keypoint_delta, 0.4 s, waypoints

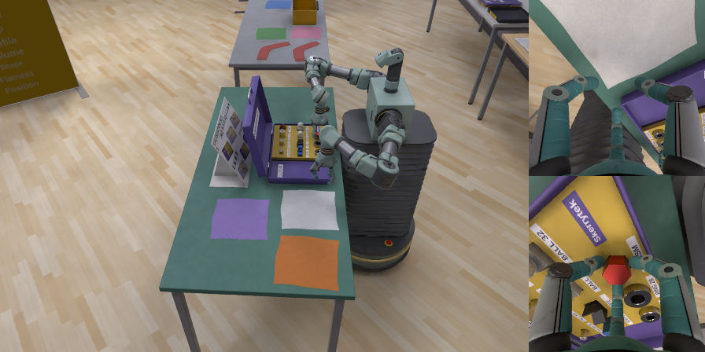R 252 1307 1836, 0 100 1, 43 1 -90, 41, tips 0 -29 146, 24 15 146, -24 15 147. L 232 1223 1382, 0 100 0, -100 0 8, 59, tips 0 37 147, 33 -19 146, -33 -19 146. Base. Camera 1354, -2 66 75, 100 4 0

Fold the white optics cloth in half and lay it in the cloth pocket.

R500490500497500505503500496t500499500i504502500m496500500 L503502492507501499490501501t500495500i496502500m504502500 B500499500
